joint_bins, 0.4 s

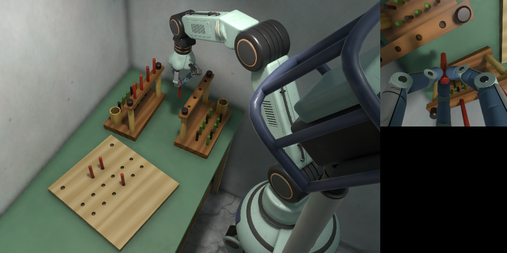R joints 29 27 88 3 60 -64, 468 -261 283, 0 1 -100, 84 54 0, 6, tips 0 -10 146, 10 6 146, -10 6 146. Torso joints 308. Camera 98 601 1207, 21 -58 -78, -90 -42 7

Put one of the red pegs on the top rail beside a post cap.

162 135 103 130 147 94 0 128 128 128 128 128 128 128 128 128 128
